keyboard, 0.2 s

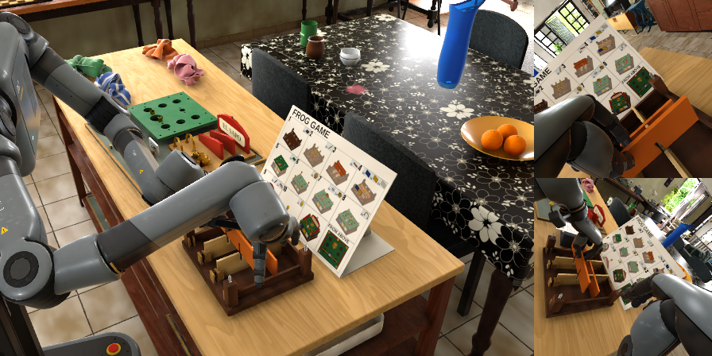R 0 701 728, -1 100 0, 29 0 96, 96, tips 17 -13 122, 29 106 123, 6 107 125, -18 107 121. L -87 841 987, 3 100 4, -91 5 -41, 1, tips 17 -37 123, 24 -55 124, 6 -53 124, -14 -43 56. Base. Camera 983, 0 58 82, 100 1 0

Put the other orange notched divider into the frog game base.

L> f9 s1 x1
